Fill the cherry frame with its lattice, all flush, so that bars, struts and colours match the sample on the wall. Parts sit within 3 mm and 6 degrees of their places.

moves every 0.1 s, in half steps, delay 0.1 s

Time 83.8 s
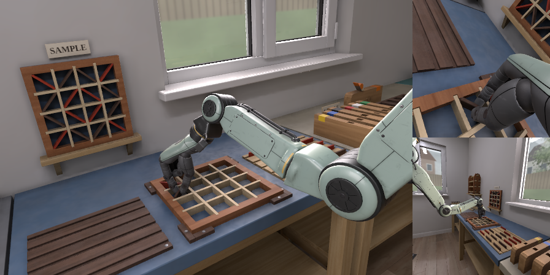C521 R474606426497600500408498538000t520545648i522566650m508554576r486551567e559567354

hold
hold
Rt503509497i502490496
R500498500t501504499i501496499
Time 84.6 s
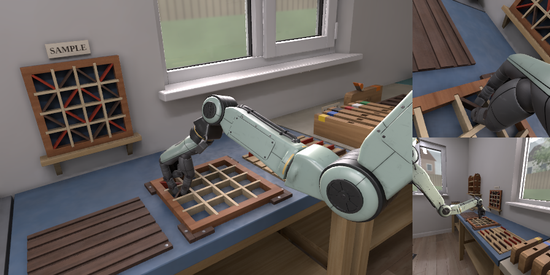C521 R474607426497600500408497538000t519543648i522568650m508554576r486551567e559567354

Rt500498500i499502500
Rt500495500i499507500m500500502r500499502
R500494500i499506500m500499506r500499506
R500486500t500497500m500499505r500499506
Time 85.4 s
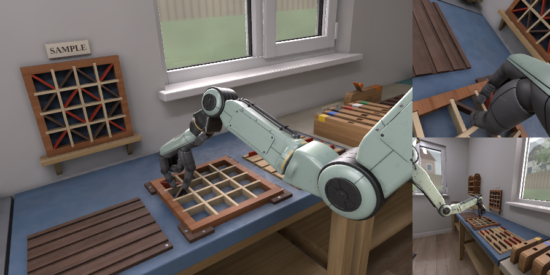C521 R475601426497600501408497540006t519538648i521574650m508552585r487549577e559567355

R572482524500522500500m500500503r500499502
R587486530500526500500
R594492533500526500500m500500502
R595494532500524500500
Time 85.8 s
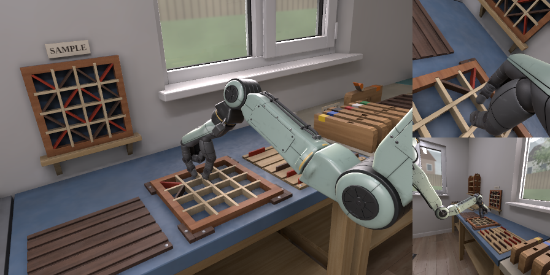C521 R491597432496600501417496555006t519538648i521574650m508553588r487548580e565570352

R595496532500524500500
R594498533500526500500
R594498533500526500500
R593498533500526500500
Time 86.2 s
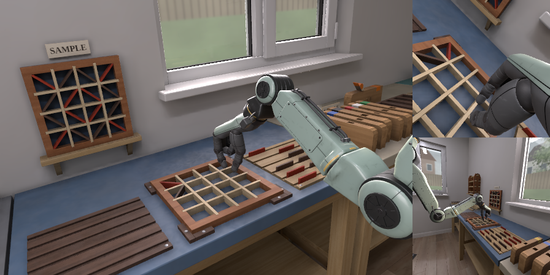C521 R513596439495600502429495570006t519538648i521574650m508552589r487548580e574573349

R594502533501526498500
R594504533503526499500
R593506533502526501500
R593508533500524500500
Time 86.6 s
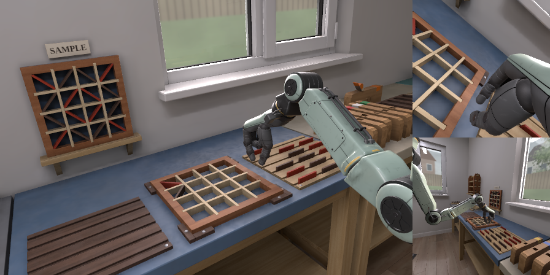C521 R534597446495600504444494583006t519538648i521574650m508552589r487548580e581575347

R585508530501524498500
R574512525501522498500
R553512518501514498500
R530512511501506498500
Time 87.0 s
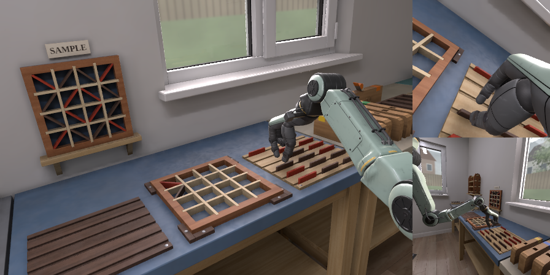C521 R552599452496600504459494591006t519538648i521574650m508552589r487548580e585576346

R514508504
R502504501500500500500
hold
R500500500
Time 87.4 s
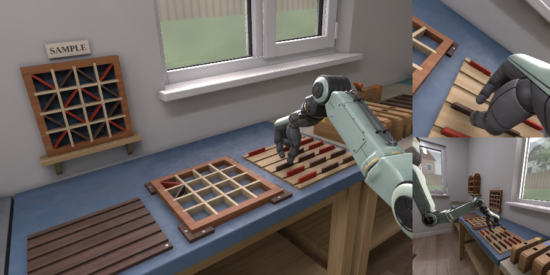C521 R554600454496600505460494592006t519538648i521574650m508552589r487548580e586576346

R500502500
R499512497
R495524496t500501500i500498500
R496524498t500504500i500494500
R500518500
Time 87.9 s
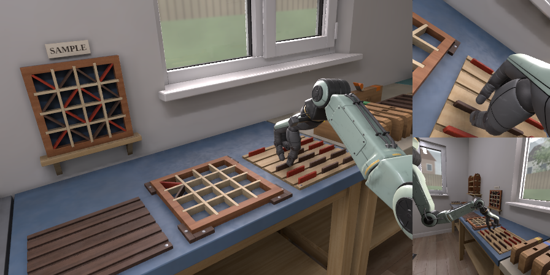C521 R554604453496600504460494592005t519539648i521573650m508552589r487548580e587576344

R500510500t500504500i501494500
Rt500504500i501494500
Rt500504500i501494500
Rt500500499i500497499
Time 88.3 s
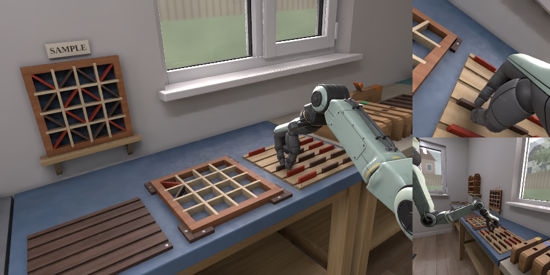C521 R554606453496600505460494592000t519543649i522567651m508552589r487548580e587576344

R500492500t501504498i501493497m500500499r500500499
R500480500t501510497i502489496m500500496r500500496
R500468500t501514496i502488495
R496462498500502500500m500500496r500500496
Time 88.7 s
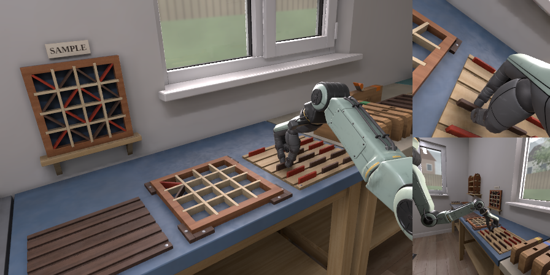C521 R554604453496600505460494592000t519543648i522564650m508553588r487548578e587576344

R481468490500510500500i502488495m500500496r500500497
R460480477500518500500m500500496r500500497
R438488463500522500500i502487496m500500496r500501497
R420492453500526500500t502511497m500500496r500501497
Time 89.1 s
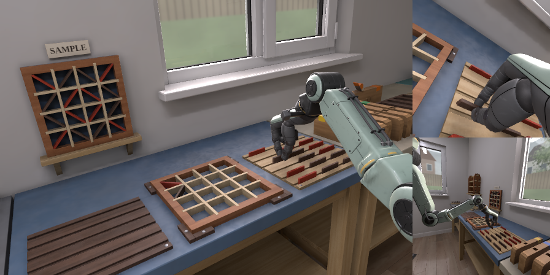C521 R549597451496600505467494594000t519544648i522565650m508553583r487548574e585576344

R415496449498526499500
R417498450498526499500m500500497r500501497
R416498452500526500500
R414500453500526500500t502512496m500501498r500501498
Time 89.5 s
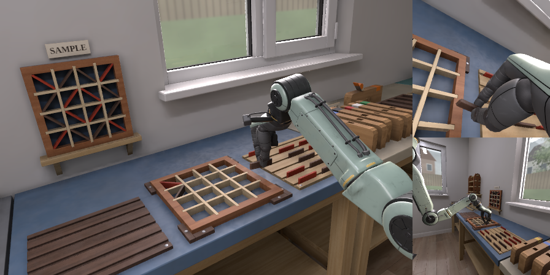C521 R531596440498600505487494599000t519544648i522564650m508553578r487549570e579577339

R414502451500526500500
R414504451497526501500m500501498r500502499
R416504452497526501500
R416504452500526500500
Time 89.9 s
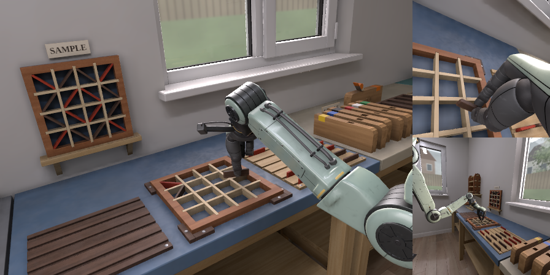C521 R512596429498600506508494600000t519544648i522565650m508554576r487551568e570576338

R414506451500526500500
R416506452497524501500
R424508455497524501500
R434512461500522500500
